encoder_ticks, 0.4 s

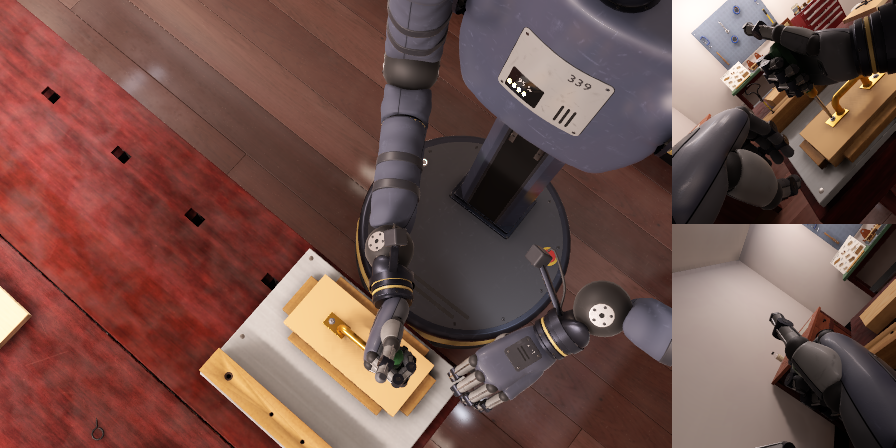R joints -3 0 -32 98 126 -12 -36, 469 113 161, 19 96 18, 97 -22 12, 0, tips 67 94 79, 22 38 70, 6 33 58, -12 32 51, -27 34 49. L joints 34 64 -82 138 -17 -55 80, 401 151 76, 35 -13 -93, -87 33 -38, 20, tips 15 -29 125, 21 -64 125, 4 -64 125, -12 -65 122, -28 -67 110. Torso joints 811. Base. Camera 600 56 1197, -22 -17 -96, -64 77 1
2013,2046,1687,3162,3484,1914,1639,0,67,94,79,22,38,70,6,33,58,-12,32,51,-27,34,49,2435,2781,1118,3613,1855,1424,2962,20,15,-29,125,21,-64,125,4,-64,125,-12,-65,122,-28,-67,110,811,0,0,2048

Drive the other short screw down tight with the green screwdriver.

2167,2207,1568,3130,3581,1806,1783,0,64,96,79,22,40,65,6,37,55,-12,34,49,-28,35,48,2433,2784,1119,3613,1851,1428,2966,20,15,-29,125,21,-64,125,4,-64,125,-12,-65,122,-28,-67,110,811,0,0,2048
